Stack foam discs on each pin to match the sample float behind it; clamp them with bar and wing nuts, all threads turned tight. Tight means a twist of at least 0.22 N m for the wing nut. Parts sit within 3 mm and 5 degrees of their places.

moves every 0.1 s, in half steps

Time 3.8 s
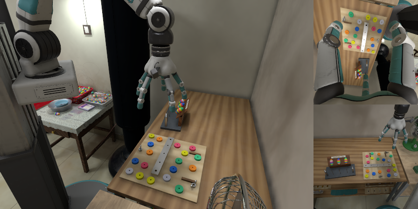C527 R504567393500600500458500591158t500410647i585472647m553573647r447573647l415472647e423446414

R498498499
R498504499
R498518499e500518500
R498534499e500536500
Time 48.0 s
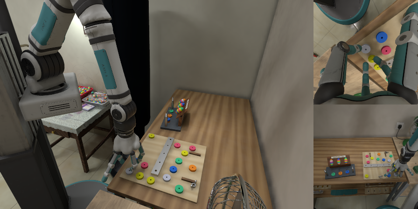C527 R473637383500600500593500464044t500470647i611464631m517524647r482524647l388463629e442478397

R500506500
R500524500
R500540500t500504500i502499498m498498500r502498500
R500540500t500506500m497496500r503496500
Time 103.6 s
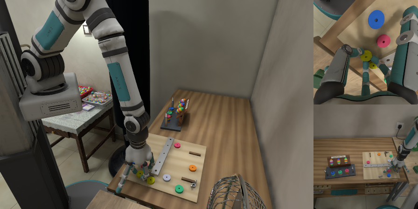C527 R484643378500600500593500464026t500481645i606465635m513518646r487518646l395466637e450487394

R511444538500498500500i494502505r504495497l505501503
R521446569t500506497i494502504l503501502
R529456597500498500500i494502504m496496498r503496498
R535464610500498500500l505502503
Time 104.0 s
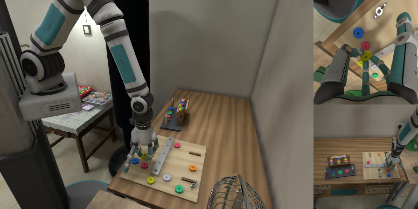C527 R489633394500600500594500465025t500481645i599468640m513517646r488517645l399467639e446479405

R536468616502496500500i494502503
R538470616502496500500
R536470616t500505498i494502503l505501503
R536470616502498500500i494502503
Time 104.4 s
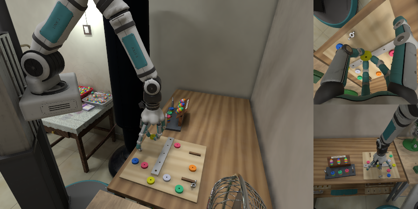C527 R498626419500600499595500467024t500481645i593470643m512517646r488517645l405469643e446476419

R537472614502496500500t500504498m497497498l504501502
R539474614r502497498l502501501
R538478616502496498500t500503499m498497499r502498499
R538482618l501501500
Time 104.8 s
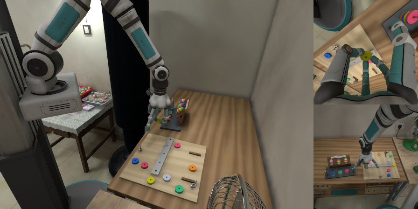C527 R506621445500600500595500470025t500481645i589471645m512517646r488517645l408470644e446477432

R538488618502496500500m498498499
R538490616i501500500
R538494616502498500500t500502499i503499499r501498500l499499499
R538496616502496498500i504498498r501499500l497499498
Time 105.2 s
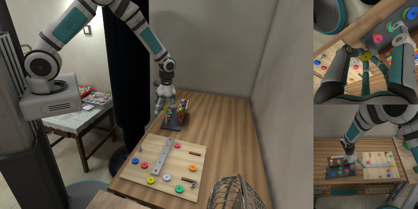C527 R515620471500600500596500472025t500481645i591470644m512517646r487517646l409471644e449482444

R537500614t500501500i506498497m499499499l495498497
R534500606502498500500i507498496r501499500l493498497
R527500582502498500500t500501500i507498495l492497496
R519500555t500500499i507498495m499500500r500500499l493498496
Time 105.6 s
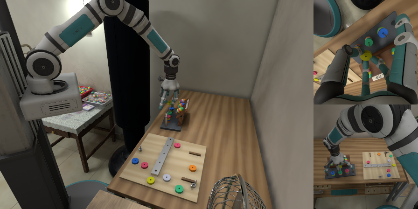C527 R522620492500600500597500474026t500480646i598468640m513518646r487518647l401468640e452491455

R509498525t500500499i507498495m500501500r500500499l494498496
Rt500499500i507498496l494498496
Rt500502500i505498497m499499500r501499500l495498496
Rt500505498i499500500m497496498r503497498l499500499
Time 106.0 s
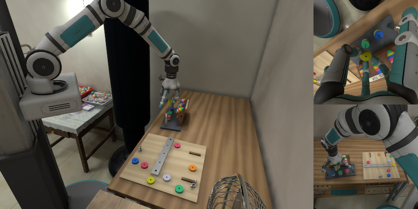C527 R522620494500600500597500474027t500480646i607465635m513518646r487518646l394466635e453493456

Rt500507497m497495498r504495498
Rt500505498i496501503r503496498l502501501
R501498496t500503499m498497499r502497499
R501498494t500502499m498498499r501498499
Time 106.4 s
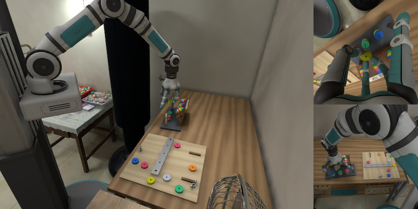C527 R523620494500600501597500474025t500481646i600467640m513517646r488517646l401468641e453493456

Rt500501499i504499497m499499499l496498497
Rt500501500i505498496r500499500l493498495
R498498498t500501500i506498495m499500500l492497494
Ri506498495l493498495
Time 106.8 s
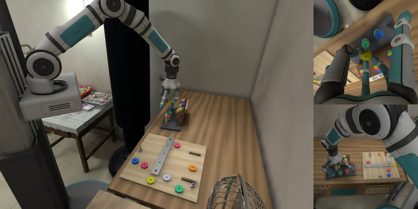C527 R523620494500600501597500474026t500480646i602467638m513518646r487517646l395466636e453493456

R498508498i506498495r501500499
R498528498500498500500t500501500i507498495r501500500l497499497
R496542497l497499497
R498544498t500500499i505498495r500499500l496499496
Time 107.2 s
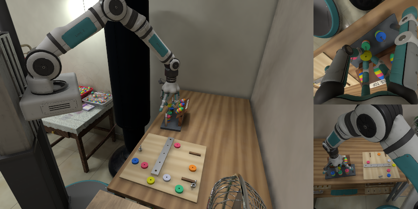C527 R522626494500600500597500475027t500480647i607465635m513518647r487518647l395466636e455496457

R498546498i503499497r500499500
R498552498i501500499m500500499
R498546498t500501500m500500499l497499498
R500524498i499500501m500500501r501500500l500499500
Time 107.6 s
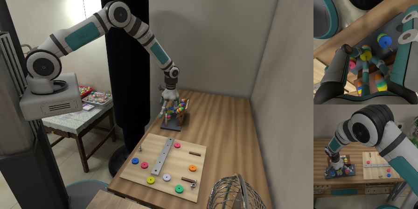C527 R522637494500600500597500475028t500479646i609465633m513519646r487518647l394466635e458502459

R500506498t500500501i499500501m500500501r500501500l501500500
Rt500499500m501501500l501500501
Rt500499500r499502500
Rt500498500m501502500
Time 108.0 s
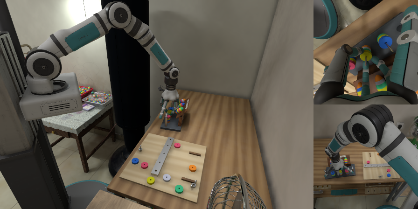C527 R522638494500600500597500475030t500478647i608465633m514519646r486519647l394466636e459503459

Rt500496500m502503500r498503500
R498496498t500496500i501500500l499500499
R498478498t500497500i503499498m501501500l496499497
R498454498t500499500i503499497r499500500l494498495
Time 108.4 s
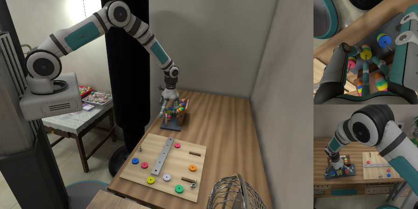C527 R522635494500600500597500475036t500474647i610464632m515522646r485522647l393465634e458502459

R499430494t500496500i503499497m502502500r498502500l494498495
R500414486500496500500t500496500r498503500
R502430458500482500500m502502500l498499498
R507462422500468500500i501500499
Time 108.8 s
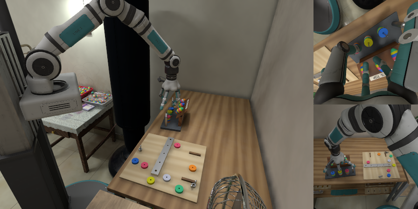C527 R523620487500600501599500484043t500470647i612463630m517523646r483524647l388463630e453492454

R509486392500456500500m501501500l499500499
R509494376498448500500
R510502370498444500500
R510512370500444500500
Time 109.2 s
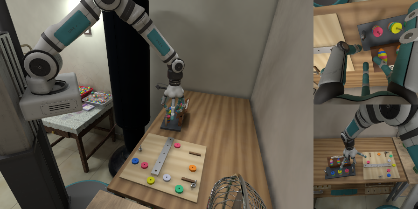C527 R525620461500600501597499523044t500470647i612464629m518524646r483524647l387464629e454487442

R508524372500446500500
R507536376498446500500
R508548384498448500500
R509556392498452500500
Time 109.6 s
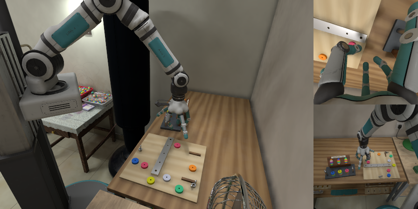C527 R527627438500600501584499555044t500470647i613464629m518524646r483524647l387464629e458489430

R506552414498464500500
R502540442498476500500
R500522470498486498500
R499506490
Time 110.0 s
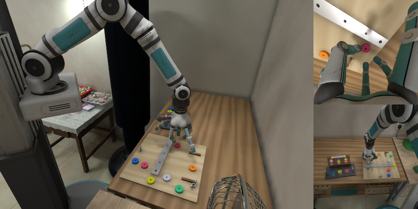C527 R528637424500600500571500571044t500470647i613464629m518524646r483524647l387464629e463495423

hold
R498498500500500500500
hold
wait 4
R498498502
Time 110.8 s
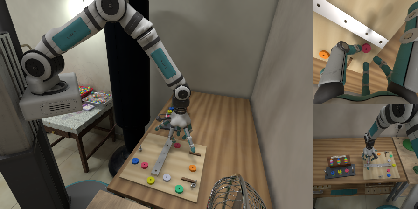C527 R528637424500600500570500571044t500470647i613464629m518524646r483524647l387464629e463495423

hold
R498498502
hold
hold
R498518500
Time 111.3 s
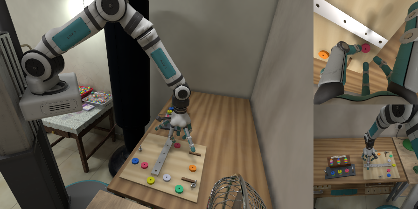C527 R528637424500600500571500571044t500470647i613464629m518524646r483524647l387464629e463495424

R498538500t500502500m499499500r501498500
R498544500t500505500m497496500r503495500
R498536500t500505500
R498522500t500505500m497496500r503495500
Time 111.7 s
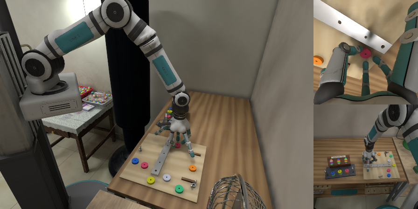C527 R528645424500600500570500571036t500474647i613464629m516522647r485521647l387464629e466501424

R498510500t500504500m497496500r503497500
Rt500504499i499500501m498497499r502497499l501500501
Rt500501500i501500500m499499500r501499500l500499500
Rt500502499m499499499r501498499
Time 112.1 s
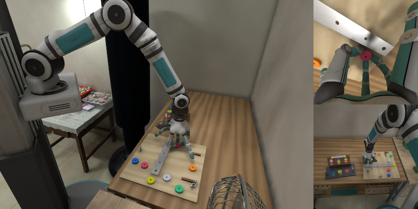C527 R528647425500600500571500571029t500478646i613463629m513518646r487518647l387463629e467502424

Rt500505498i497501503m498497499r503496498l502501501
R498494500i494502505m497496498l505502505
R500472502i494502505l506502505
R499446510500504500500i495501504m498497499l506502505
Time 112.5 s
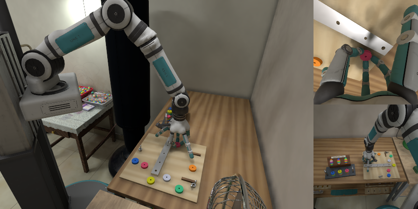C527 R528644425500600500571500571026t500479646i607465634m513518646r487517646l390464632e466500424

R497426540500516500500t500502499i494502505m499498499
R496420574500526500500r502498499
R498422599500534500500i498501501m499499499l496499497
R497430609500538502500t500501499i502499498r501499499
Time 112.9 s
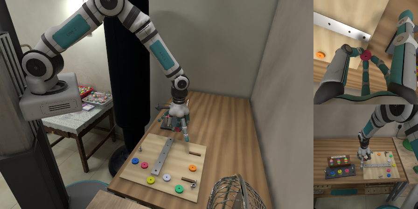C527 R528628439501600500582499557026t500479646i602467638m513517646r488517646l399467639e459490431

R496438617500542502500l494498495
R495448621502544500500i500500499
R497464625502546500500t500504499i498501502m498498499r502497499l497499498
R497478627502546500500t500506498i494502504m497497498r503496498l499500499
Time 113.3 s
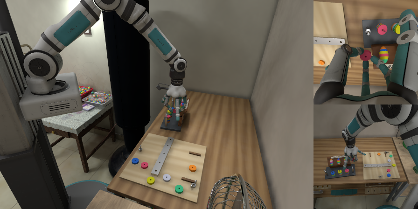C527 R527617465500600500596500528026t500479646i603466637m513517646r488517646l396466637e454487443

R496496629502546500500i494502504m497496498l501501501
R496506629502546500500t500504498l503501502
R497514625500546500500t500503499i495502503m498497499r502497499l505501503
R496514617500544498500t500502499m499498499r502498499l502500501
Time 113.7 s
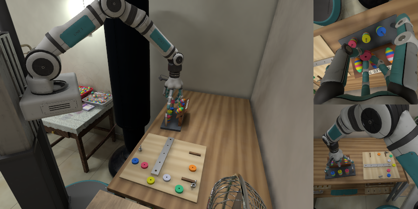C527 R527618493500600499600500493025t500480646i597469641m512517646r488516646l399467639e454494456

R496512590502534498500t500501499i499500500m499499499l501500501
R498508560502524500500i503499498m499500500r501499500l501501500
R500502528502512500500t500501500i506498496l499500499
Ri506498496l496499497
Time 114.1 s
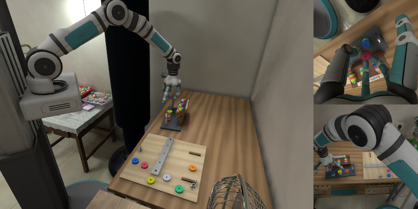C527 R526621508500600499597500474026t500480646i598468640m513518646r488517647l400468640e455500464

R498498498m499498500r501498499l498499498
Ri503499498l499500499
Ri503499498m499499499r501499499l499500499
Ri503499498l497499498
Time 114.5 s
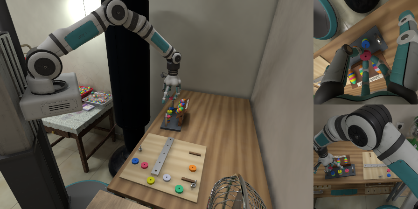C527 R526621509500600500597500475026t500479647i603467637m513517646r488517646l398467637e455500464

R501498496t500501500i504499497m499500500r501500500l496499497
R501498494i504499497l496499497
Ri504499497l496499497
Rt500500499i503499498m500499499
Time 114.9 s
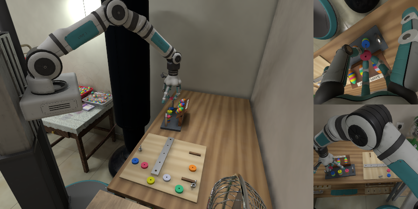C527 R526621508500600500597500475027t500479647i607466634m513518647r488517647l393466634e455500463

Ri502499498l498499498
Ri502499499l498499498
R498508498m499500500r500499500
R498526498t500501500
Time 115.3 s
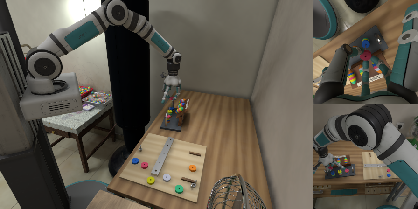C527 R526621508500600500597500475027t500478646i610464632m513518646r488517647l391465632e455501463

R499540496t500502500i499500501m498499500r501498499l500500501
R500544498l502500502
R498548498m499499500
R498552498r501499499
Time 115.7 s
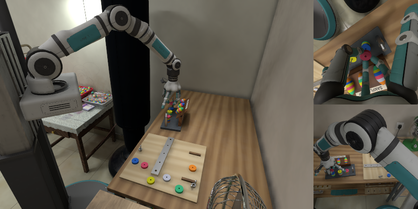C527 R526631508500600500597500475027t500479647i609464632m512518647r487517647l392465633e457506465

R500544498t500501500r501500500l500501500
R498524498t500500499m500500499r500500501l499500499
Rt500499500m500501500r500501500
R499498496m501501500r499501500
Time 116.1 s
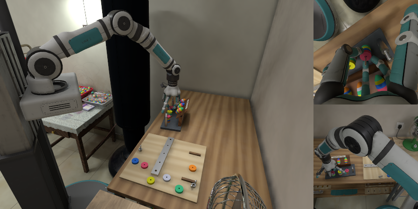C527 R526638508500600500597500475027t500479647i609464633m513518646r487517647l392465633e459510466

Rt500498500m501501500
Rm501502500r499501500
Rt500496500m502503500r497503500
Ri502500498r498503500l498499499
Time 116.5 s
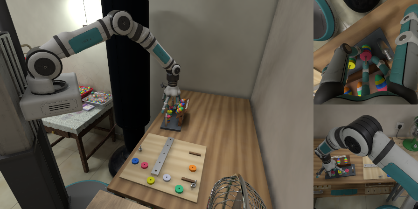C527 R526638508500600500597500475032t500476647i609464633m514520647r486519647l391465633e459510466

R498486498i503499498l497499498
R498462498i503499497
R499438496l498500498
R497418492
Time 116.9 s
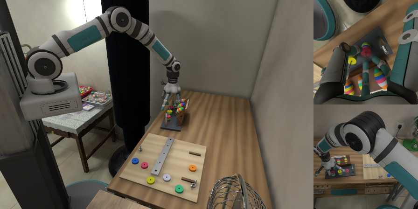C527 R526633508500600500597500475037t500474647i611464631m515522647r484521647l389464631e457506465

R494424471500502500500t500498500m502502500r499502499
R486450438t500496500i501500499m502503500r498503499
R479478406t500497500
R475492386500502500500m501501500
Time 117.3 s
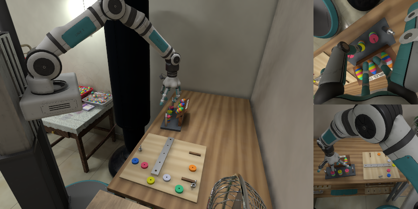C527 R524620496501600500597499474042t500470647i613464629m517524647r483523646l387464629e453493457

R473500375500504500500
R471504375500504502500
R471508375
R471514375500502500500
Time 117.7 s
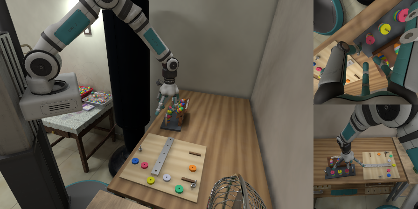C527 R518621469500600501596500472043t500470647i613464629m517524647r482524646l387464629e451485445

R471516375500504500500
R471518377
R473520377498502500500
R473520377498502500500
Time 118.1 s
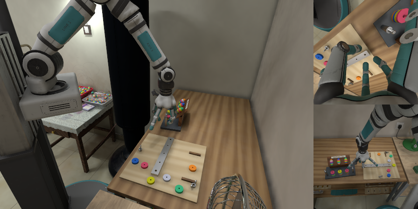C527 R512625442500600501595500470043t500470647i613464629m517524647r482524646l387464629e450481432

R471518377498504500500
R471518377
R471520377
R471520377498502500500
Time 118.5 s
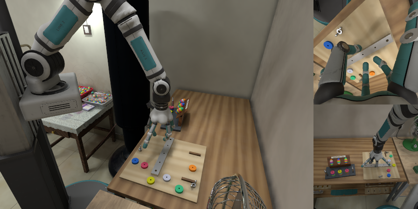C527 R506629419501600501595500468043t500470647i613464629m517524647r482524646l387464629e451481419

R470520379498504502500
R472520379
R472520379500504500500
R472518383
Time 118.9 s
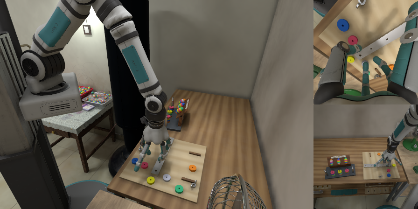C527 R500634389500600501594500466043t500470647i613464629m517524647r482524646l387464629e451483404

R476516398498502500500
R482512425
R488506454498502500500
R493500481
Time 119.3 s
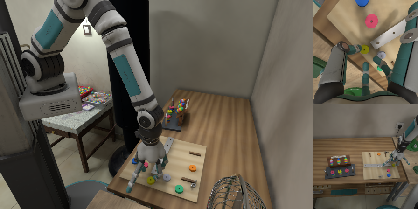C527 R496637372500600501593500465043t500470647i613464629m517524647r482524646l387464629e449486394

R497498495
hold
hold
hold
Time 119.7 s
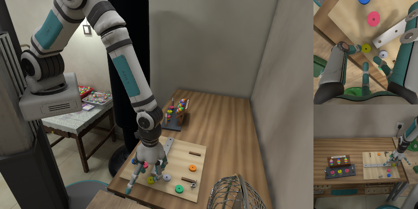C527 R496637371500600500593500464043t500470647i613464629m517524647r482524646l387464629e449486394

hold
R497498504
hold
hold
hold
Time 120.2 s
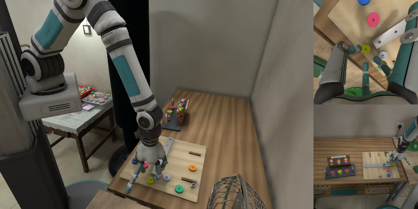C527 R495637372500600500593500464043t500470647i613464629m517524647r482524646l387464629e449486394

R498520502
R498538502t500502500m499498500r501499500
R500542502t500505500m497496500r503497500
R500534502t500505500m497496500
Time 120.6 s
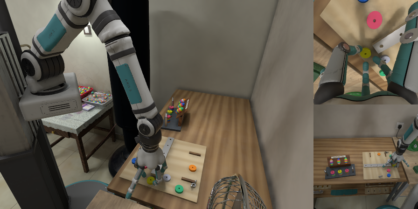C527 R496645372500600500593500464038t500473647i613464629m516522647r484522646l387464629e453491392

R498522502t500505500m497496500r502497500
R498510500t500504500m498497500r502496500
Rt500501499m499499499r500499500
Rt500505498i498500502m497496498r502497499l502500502
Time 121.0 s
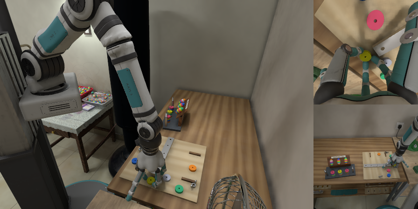C527 R496647372500600500593500464030t500478646i613464629m513519646r486519646l387464629e454493391

Rt500508496i494502505m496494497r504495497l506501505
Rt500510496m495493497r505493497
R498494502i494502505r505494497l506502505
R497474504t500507497i494502505l506502505
